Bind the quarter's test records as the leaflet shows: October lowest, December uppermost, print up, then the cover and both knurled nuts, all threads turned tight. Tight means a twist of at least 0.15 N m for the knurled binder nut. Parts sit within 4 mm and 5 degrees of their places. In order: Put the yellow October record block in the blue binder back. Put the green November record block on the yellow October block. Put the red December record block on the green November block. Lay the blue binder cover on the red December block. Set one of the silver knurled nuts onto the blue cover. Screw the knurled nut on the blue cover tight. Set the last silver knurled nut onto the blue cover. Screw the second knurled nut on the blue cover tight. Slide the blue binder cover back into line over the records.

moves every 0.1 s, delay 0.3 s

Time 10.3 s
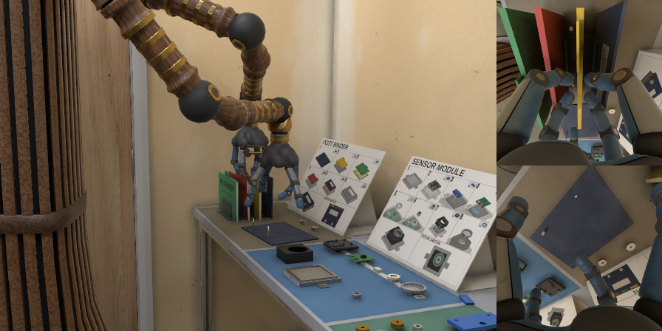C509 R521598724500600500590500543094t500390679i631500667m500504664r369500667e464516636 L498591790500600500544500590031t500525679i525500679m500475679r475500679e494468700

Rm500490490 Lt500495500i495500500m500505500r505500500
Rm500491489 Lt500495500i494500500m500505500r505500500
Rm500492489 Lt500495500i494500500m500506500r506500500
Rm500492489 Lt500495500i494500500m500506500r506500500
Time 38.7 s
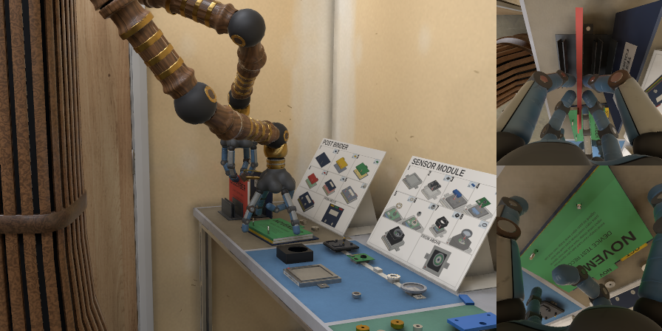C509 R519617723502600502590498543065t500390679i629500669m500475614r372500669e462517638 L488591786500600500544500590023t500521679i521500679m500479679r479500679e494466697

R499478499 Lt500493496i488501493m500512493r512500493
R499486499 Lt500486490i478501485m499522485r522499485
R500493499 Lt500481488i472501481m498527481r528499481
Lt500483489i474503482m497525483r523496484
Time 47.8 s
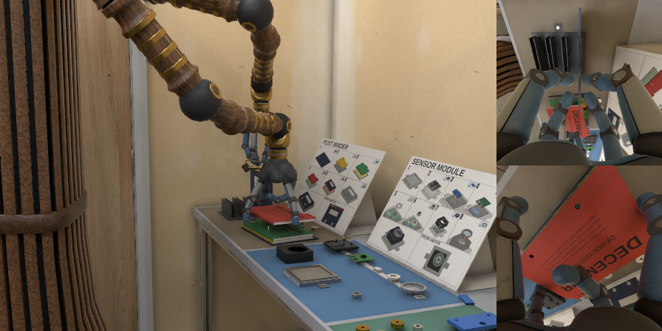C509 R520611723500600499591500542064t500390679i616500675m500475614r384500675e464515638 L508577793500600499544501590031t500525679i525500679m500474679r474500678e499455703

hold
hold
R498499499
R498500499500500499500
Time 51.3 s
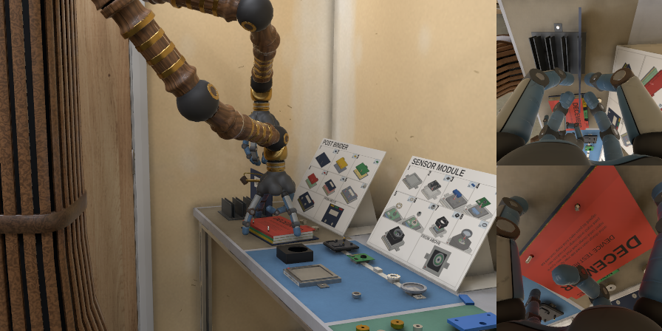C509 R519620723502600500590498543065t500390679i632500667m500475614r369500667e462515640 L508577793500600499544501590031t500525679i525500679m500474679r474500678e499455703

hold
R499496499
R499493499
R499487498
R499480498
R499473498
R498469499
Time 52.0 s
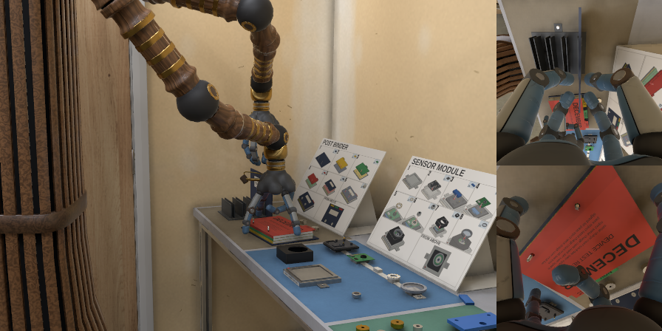C509 R519619723502600500590498543064t500390679i631500667m500475614r369500667e462515640 L508577793500600499544501590031t500525679i525500679m500474679r474500678e499455703

R498469499
R499472499
R499479499e508495498
R499487499
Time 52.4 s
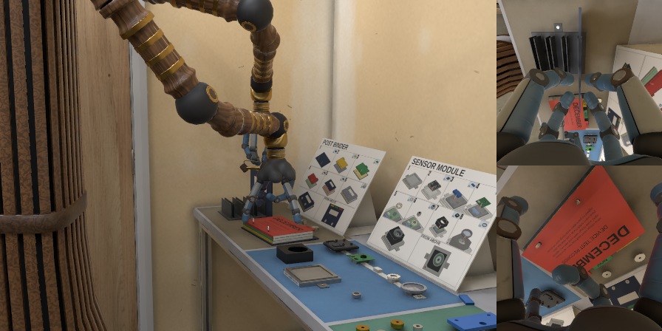C509 R519608723503600501590497543065t500390679i631500667m500475614r369500667e462517636 L508577793500600499544501590031t500525679i525500679m500474679r474500678e499455703

R499494499
hold
hold
L499500499
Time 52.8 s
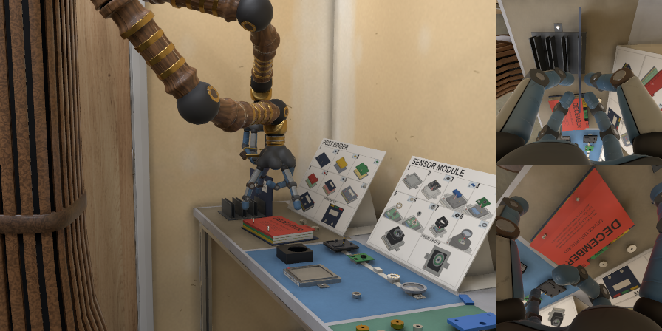C509 R519599723503600501590497543064t500390679i631500667m500475614r369500667e464516633 L508577793500600499544501590031t500525679i525500679m500474679r474500678e499455703

L499503499
L499507499501500500500
L499511499
L499515499
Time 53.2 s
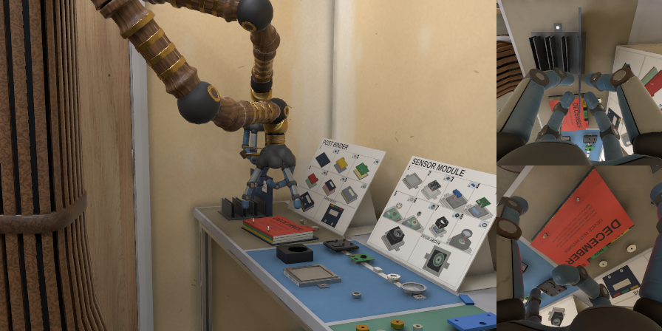C509 R519598723502600500590498543065t500390679i631500667m500475614r369500667e464516634 L508578793500600499544501590031t500525679i525500679m500474679r474500678e499455703

L498517500
R499499499 L499516500
L499513499
L499508499
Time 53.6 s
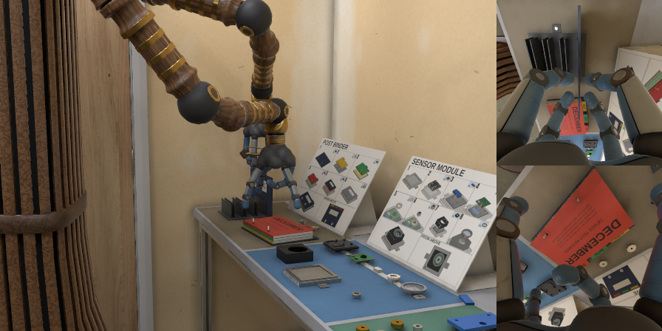C509 R519598723502600500590498543065t500390679i631500667m500475614r369500667e464516634 L508584793500600500544500590031t500525679i525500679m500474679r474500678e499458704

L499504499
hold
hold
L498499499
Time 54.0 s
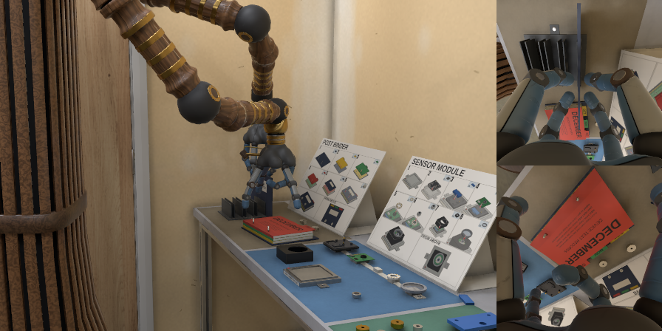C509 R519598723502600500590498543065t500390679i631500667m500475614r369500667e464516634 L508589794500600500544500590031t500525679i525500679m500474679r474500678e498462706

hold
Lt500497500i498500500m500503500r502500500
Lt500495500i496500500m500505500r504500500
Lt500495500i496500500m500505500r504500500
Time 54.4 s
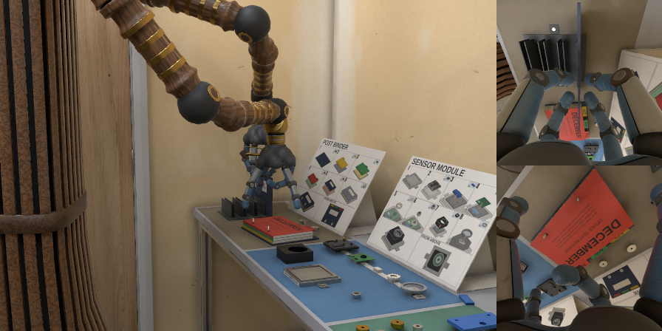C509 R519598723502600500590498543065t500390679i631500667m500475614r369500667e464516634 L508589793500600500544500590031t500525679i525500679m500474679r474500678e497463706

Lt500495500i495500500m500505500r505500500
Lt500495500i495500500m500505500r505500500
Lt500495500i495500500m500506500r505500500
Lt500495500i495500500m500506500r505500500
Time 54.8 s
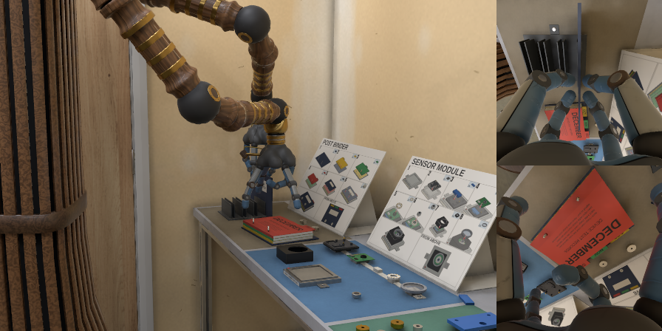C509 R519598723502600500590498543065t500390679i631500667m500475614r369500667e464516634 L508589793500600500544500590022t500520679i522500679m500479679r478500679e497463706

Lt500495500i495500500m500506500r505500500
Li495500500m500506499r505500500
Lt500500499i499500500m500501499r505500500
Lt500497499i498500499m499504498r502500499
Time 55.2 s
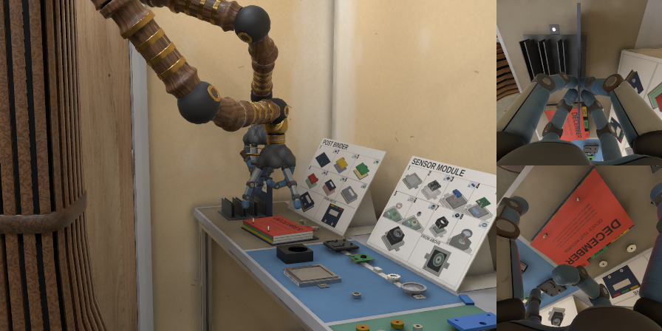C509 R519598723502600500590498543065t500390679i631500667m500475614r369500667e464516634 L508589793500600500544500590011t500515679i517500679m500484680r483500679e497463706

Lt500490495i487500493m499514492r511500493
Lt500483490i477500485m499525485r521500486
Lt500479486i470501479m499531478r527499480
Li472502481m499530479r526499482
Li473502482
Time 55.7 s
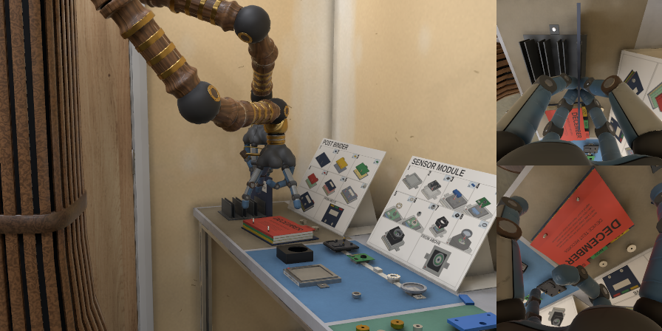C509 R519599723502600500590498543065t500390679i631500667m500475614r369500667e464516634 L508589793500600500544500590007t500513679i515499679m501486680r487500679e497463706

Lt500481488r524498483
Lm498529480
hold
R498498499
R495494502501500498500 L499496499
R490489506502501495500 L499492499i474503482
R481481513504501490500 L499483498
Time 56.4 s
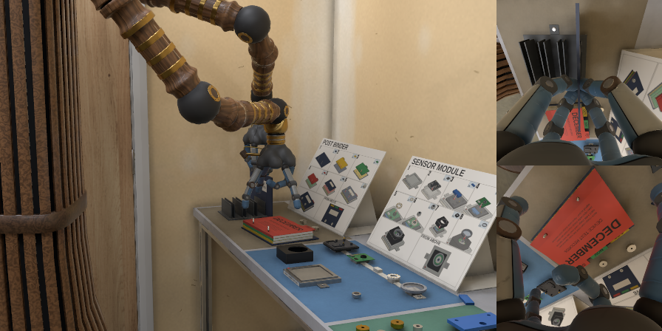C509 R519598723502600500590498543065t500390679i631500667m500475614r369500667e464516634 L508589793500600500544500590003t500511678i512499678m501488679r489501677e497463706

R474473519506501485500 L499474498
R467467524508501481500 L498462498e506476495
R464463527508502479500 L497455498500500501500i473504482r524497484e506472494
R462461529508502478500 L496451494499500503500e504470490
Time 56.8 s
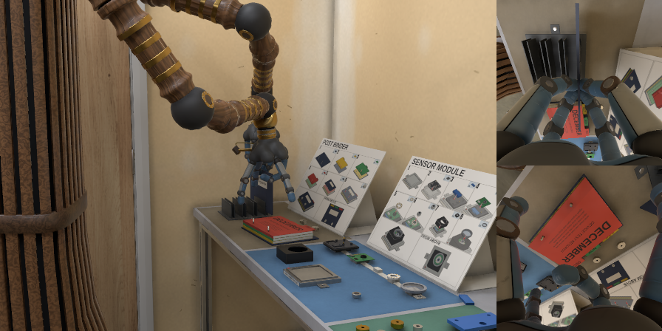C509 R514592728513599505590486541065t500390679i631500667m500475614r369500667e460520631 L508585793500600500544500590003t500511678i512499678m501488679r489501677e498461705

R463461530509502477500 L493451489498500507500e502471488
R463462530509502477500 L489454481496500511500e501471488
R463462530509502477500 L485457474494500515500
R463461530509502477500e492501514 L482459469494500518500
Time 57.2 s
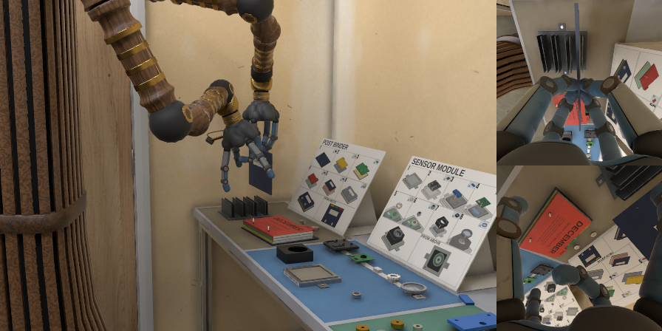C509 R502578738538591515584459536065t500390679i631500667m500475614r369500667e447527629 L507568792499600500544501590003t500511678i512499678m501488679r489501677e500449700

R463462529509502478500e497497518 L481462467493499520500i473505481r524496483
R467465526508502479500e500496521 L481467469493499519500
R471470523507501482500e502495521 L484472475494500516500
R479478517505501487500 L488480482496500512500
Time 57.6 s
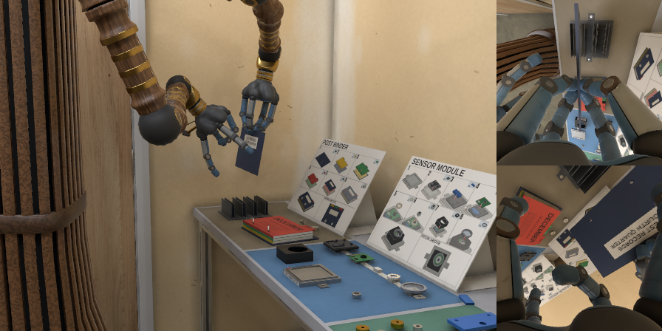C509 R485559754568569525564427525065t500390679i631500667m500475614r369500667e440530633 L500547780476597492542518589003t500511678i512499678m501488679r489501677e499437693

R487487510504501491500 L493487488497500508500
R494493504 L496494493
hold
R499499499 L499499498500500501500i473506481r524495484
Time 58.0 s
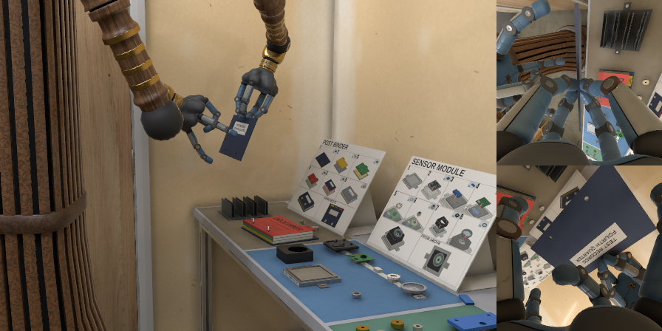C509 R476548762582551528548414517065t500390679i631500667m500475614r369500667e440528642 L494537771459590486537531588003t500511678i512499678m501488679r489501677e497433688

hold
hold
R500500500500499499500
R503502501
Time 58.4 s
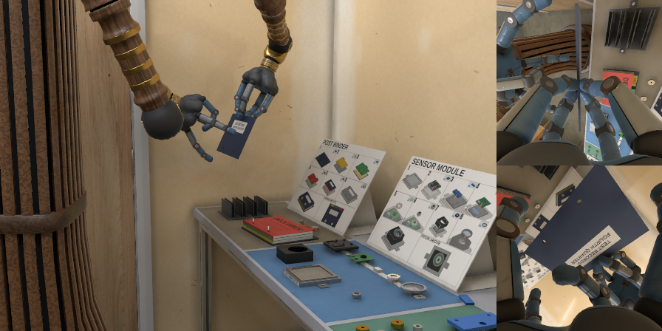C509 R475546763584547529544412515064t500390679i631500667m500475614r369500667e440527643 L493536770456588485536533587003t500511678i512499678m501488679r489501677e497433688

R507504502500499498500
R511506503501499498500
R514508504501499498500 Lt501480487i473507481r523494484
R516508504501499498500
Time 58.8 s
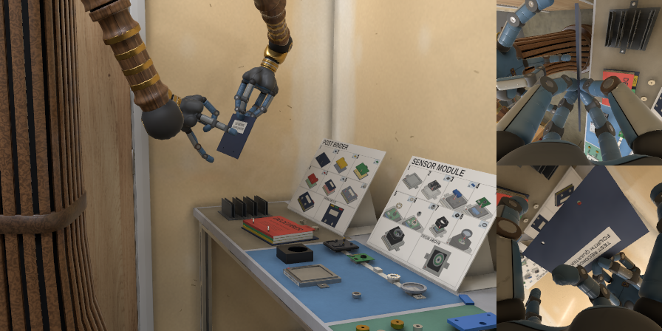C509 R476547764584546529543411516065t500390679i631500667m500475614r369500667e440527643 L493536770456588484536533587003t500511678i512499678m501488679r489501677e497433688

R514507504
R511505503
R506503502500499500500
R503501501
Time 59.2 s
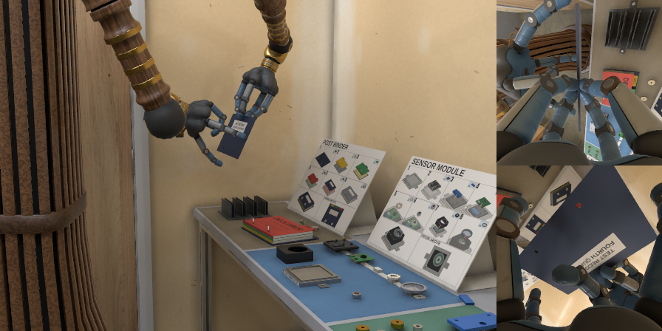C509 R483551766585543531540410515065t500390679i631500667m500475614r369500667e441527643 L493536770456588484536533587003t500511678i512499678m501488679r489500677e497433688

R501500500
Lt501480487i473508481
hold
hold
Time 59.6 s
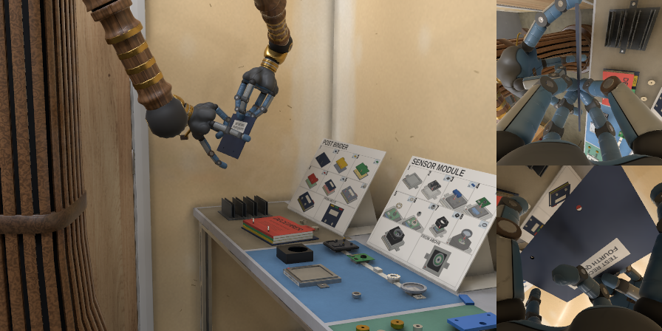C509 R486552768585543531540410515065t500390679i631500667m500475614r369500667e442526643 L493536770456588484536533587003t500511678i512499678m501488679r489500677e497433688

Ri490500506r512500507
Ri486500508r514500508
Ri486500507r514500507
Ri485500507r515500507
Ri485500506r515501506 Lt501480487i473509481m497529480r523493485
hold
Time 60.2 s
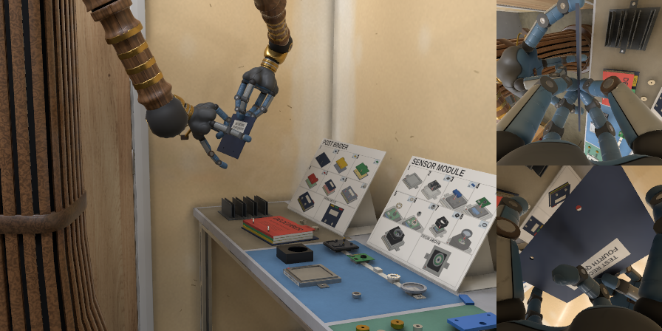C509 R486552768585543532540410515065t500390679i623500671m500475614r377500672e442526643 L493536770456588484536533587003t500511678i512499678m501488679r489500677e497433688

hold
Rr514500506
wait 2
Lt500490494i486504491m498515491r512496493
L499498499t500501500i499500500m500501500r501500500
Li501500500m500499500r499500500
Lt500501500i501500500m500499500r498500500
L499498499t500501499i501501499m499499499r498499499
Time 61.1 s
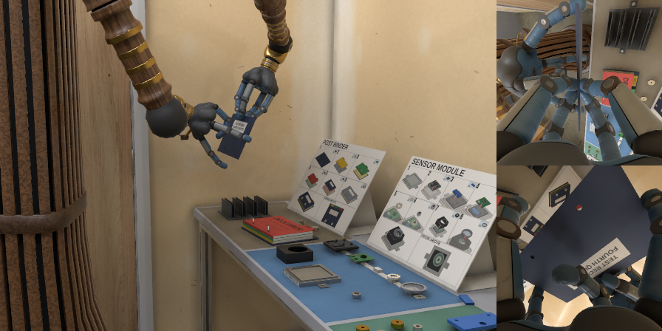C509 R486552768585543531540410515065t500390679i621500673m500475614r379500673e442526643 L493536770456588485536533587004t500512678i513499678m501488679r488501678e497433688

R499499498 L500497499t500502499i502501499m499498499r497499499
R498501497 L502492500500500499500t500509499i509501499m499491499r490499500
R498504496499500501500e502499498 L504486501501500498500t500517500i517502500m499483499r484499501
R502510491498500505500e502501493 L504483503502500494500i514501500m499486500
R508517484496500509500e500504486 L501484505503500490500t500507501i508500501r492500501
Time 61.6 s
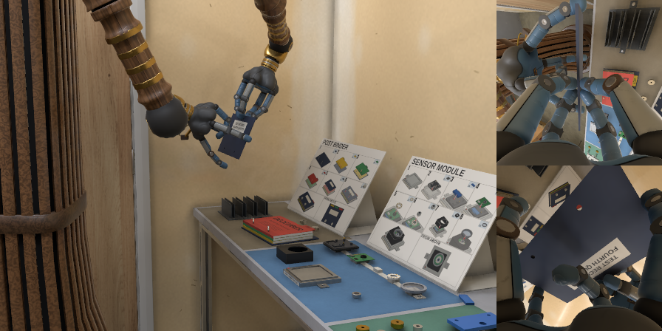C509 R486552768585543532540410516064t500390679i621500673m500475614r379500673e442526643 L493535770455588484536533587010t500515678i515499678m501485679r485501677e497433688

R514525475494499515500e499506479 L497488507505500484500i502500501m500498501
R521531469492499520500e500505477 L493492507507500480500
R525533465491499522500e504502479 L491495507508500479500
R527535464491499524500e510498483 L491497507507501481500
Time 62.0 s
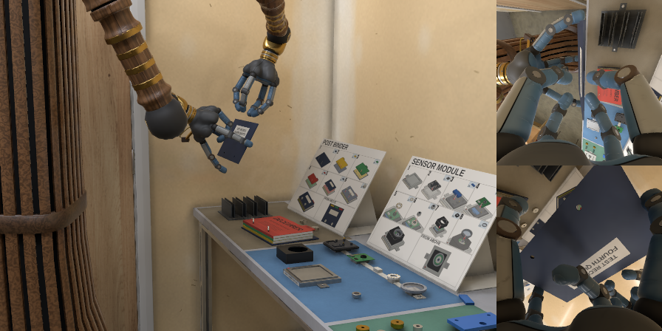C509 R487557764581550530546413519065t500390679i621500673m500475614r379500673e442527640 L496529772463592487538528588040t500531679i530500678m500470678r471500678e497428686

R528536465490499525500e516495488 L493498505505501486500
R530536465490498525500e522491493 L495499503504500492500
R529536465490498525500e527487497 L498499501502500496500
R529536464490499524500e531483502
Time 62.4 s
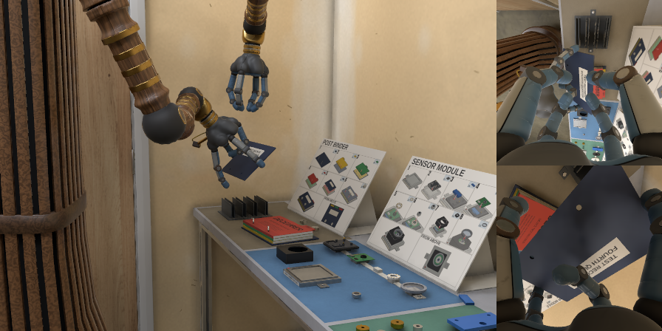C509 R497573750561576523570435529064t500390679i621500673m500475614r379500673e443529630 L494527776492600496544507589039t500530679i530500679m500470679r471500678e494420681

R528536465490499524500 L498499499
R526536468491499522500
R519533475493499518500
R512531482495499513500
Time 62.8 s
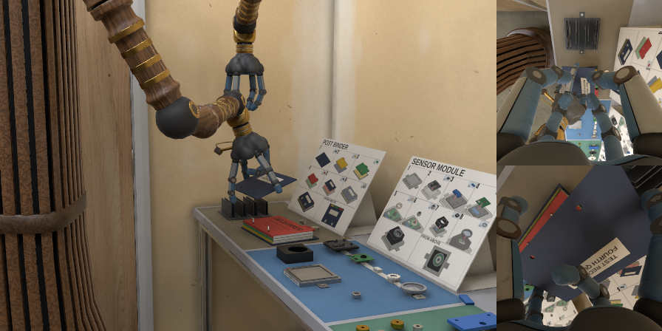C509 R509591735529595511587469539065t500390679i621500673m500475614r379500673e453524629 L493527777500600500545500590039t500530679i530500679m500471679r471500678e493420680

R507525490
R502519495499500502500
R499512498
R500506499
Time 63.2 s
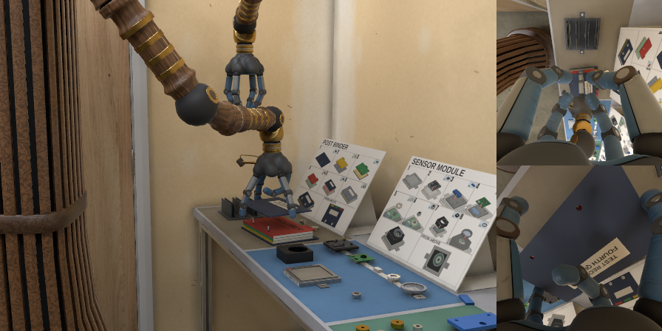C509 R517607723502600501591498542064t500390679i621500673m500475614r379500673e463516634 L493527777500600500545500589039t500530679i530500679m500471679r471500678e493420680

hold
hold
hold
hold
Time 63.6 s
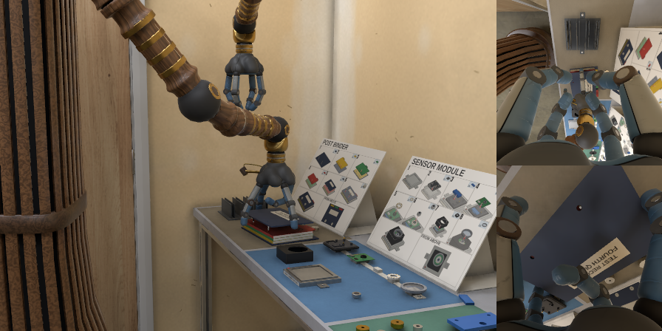C509 R518613723500600500591500542065t500390679i621500673m500475614r379500673e464515637 L493527777500600500545500589039t500530679i530500679m500471679r471500678e493420680

R499499499
R499500499
R499501499501500500500
R500501500
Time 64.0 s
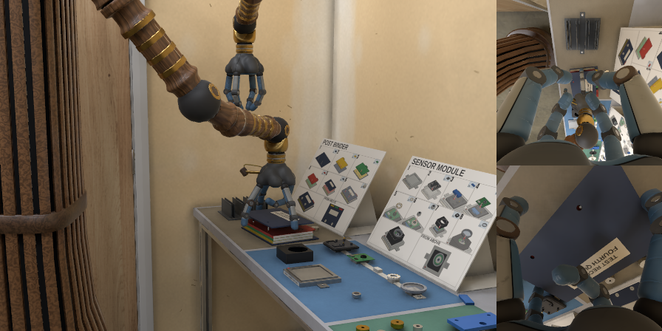C509 R518613722500600500591500542065t500390679i621500673m500475614r379500673e464515637 L493527777500600500545500589039t500530679i530500679m500471679r471500678e493420680

R500502500501500501500
R499502500
R499503499
R499504499
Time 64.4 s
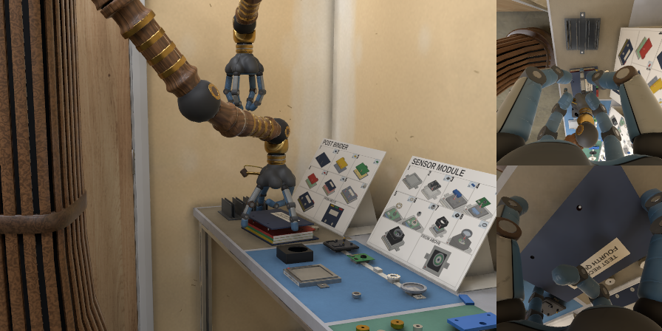C509 R518614723500600501591500542065t500390679i621500673m500475614r379500673e464515638 L493527777500600500545500589039t500530679i530500679m500471679r471500678e493420680

R499503499
R498502499
hold
hold
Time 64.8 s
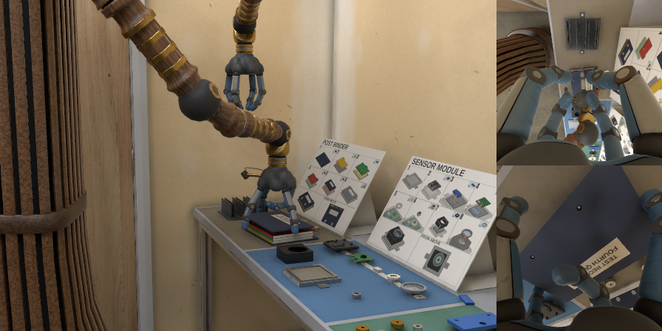C509 R519616723499600501591501542065t500390679i621500673m500475614r379500673e464515639 L493527777500600500545500589039t500530679i530500679m500471679r471500678e493420680

hold
R499500499
R499502499
R499503499
R499503499
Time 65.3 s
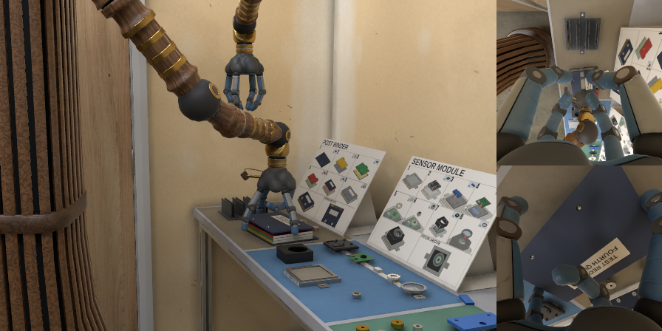C509 R518617723499600501591501542065t500390679i621500673m500475614r379500673e464515639 L493527777500600500545500589039t500530679i530500679m500471679r471500678e493420680

R499502499
hold
hold
hold
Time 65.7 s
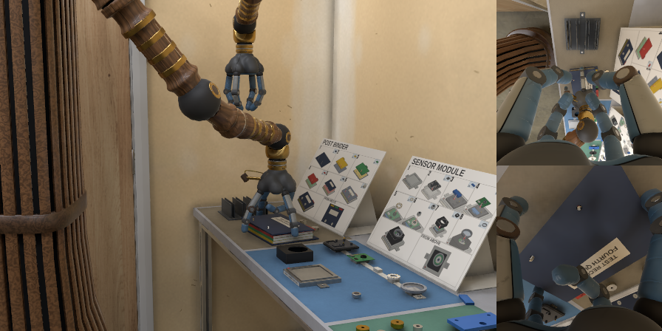C509 R519619723499600501591501542065t500390679i621500673m500475614r379500673e464515640 L493527777500600500545500589039t500530679i530500679m500471679r471500678e493420680

Ri510500494r490500494
Ri511500493r489500493
R499499499i512500493r488500493
Ri508500495r492500495
Ri502500499r499500499
